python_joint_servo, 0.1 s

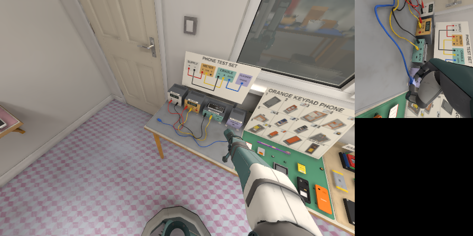R joints -90 39 98 -10 -55, 82 677 75, 50 43 -76, -65 76 0, 5, tips 18 33 106, 18 60 108, 7 45 63. Torso joints 473. Base. Head 113 52. Camera -90 242 696, -24 56 -79, 92 40 0
arm.servo_j([-1.566, 0.675, 1.715, -0.170, -0.961])
arm.gripper.move(0.005)
arm.move_thumb(0.018, 0.033, 0.106)
arm.move_index(0.018, 0.060, 0.108)
arm.move_middle(0.007, 0.045, 0.063)
torso.move(0.473)
base.move(0.000, 0.000, 0.000)
head.move(1.980, 0.909)

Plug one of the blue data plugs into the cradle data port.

arm.servo_j([-1.567, 0.676, 1.714, -0.169, -0.961])
arm.gripper.move(0.000)
arm.move_thumb(0.018, 0.035, 0.105)
arm.move_index(0.019, 0.055, 0.106)
base.move(0.066, 0.003, 0.106)
